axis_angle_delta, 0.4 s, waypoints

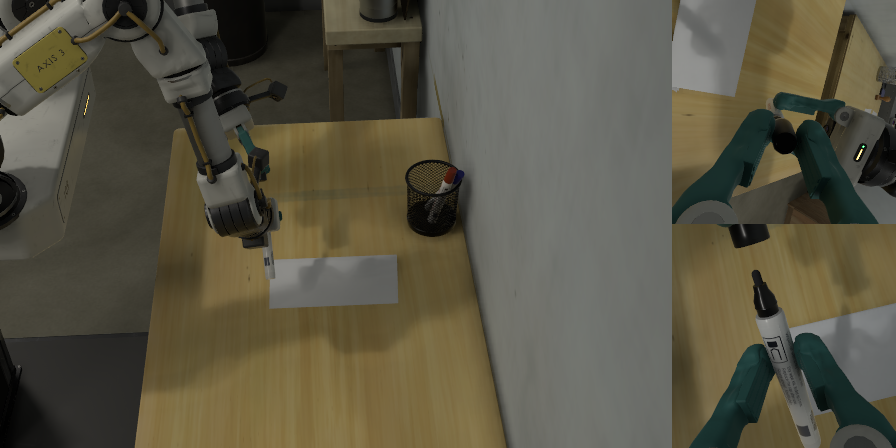R 418 -32 135, 15 67 -73, 99 -4 16, 14. L 415 38 188, 43 -67 -60, 0 -67 74, 13. Camera 501 -1191 1175, 2 74 -67, 100 -4 -2

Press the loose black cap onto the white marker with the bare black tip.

right position: 0.2 0.0 0.0; rotation: -0.01 -0.04 -1.00 0.3; gripper: 0.0
left position: 0.0 0.0 0.0; rotation: 0.61 0.63 0.48 0.1; gripper: 0.0
